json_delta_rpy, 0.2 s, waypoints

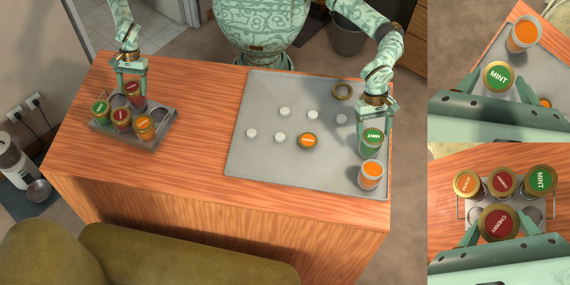R 616 -357 138, 43 0 -90, -1 -100 0, 74. L 644 467 110, 38 17 -91, 38 -93 -1, 78. Base. Camera 1493 250 1297, -51 -20 -84, -23 97 -9

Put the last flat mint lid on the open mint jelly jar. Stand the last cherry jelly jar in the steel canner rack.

{"right": {"position": {"x": 2.8, "y": -4.4, "z": -2.7}, "rotation": {"roll": 0.0, "pitch": 0.0, "yaw": -2.0}, "grip": 0.58}, "left": {"position": {"x": -0.7, "y": 0.0, "z": 0.2}}, "base": {"forward": 0.0, "left": 0.5, "turn_left": 0.1}}
